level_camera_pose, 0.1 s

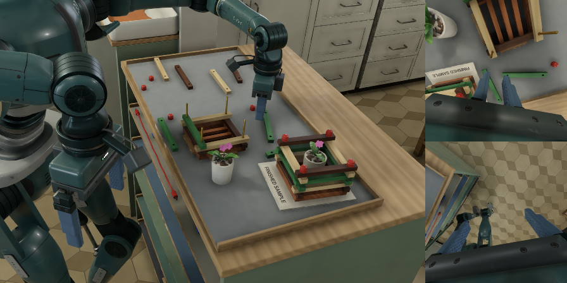R -145 491 467, 0 100 0, -32 0 -95, 110. L 155 651 979, 0 100 0, 22 0 98, 26. Base. Camera 781, 3 61 79, 100 -5 0
R464623367500600500468500405110 L539663495500600500522500598026 B500500500

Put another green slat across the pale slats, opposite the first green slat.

L552667495500600501493499600026
